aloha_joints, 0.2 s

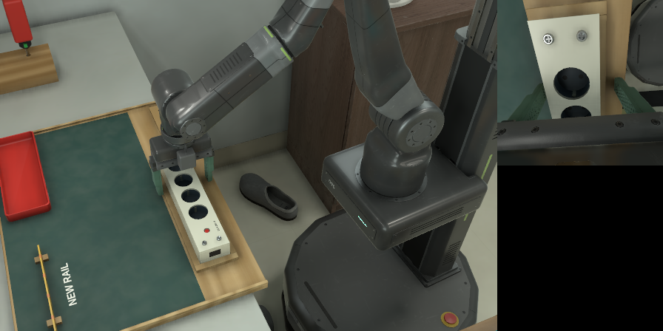R joints 4 34 89 0 57 90, 529 -101 26, 1 0 -100, -100 7 -1, 94. Torso joints 302. Camera 789 701 910, -32 -63 -71, -89 45 0
[0.076, 0.585, 1.558, 0.000, 0.989, 1.569, 0.86, 0.302]

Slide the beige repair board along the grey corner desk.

[0.074, 0.595, 1.538, -0.003, 1.006, 1.573, 0.84, 0.302]
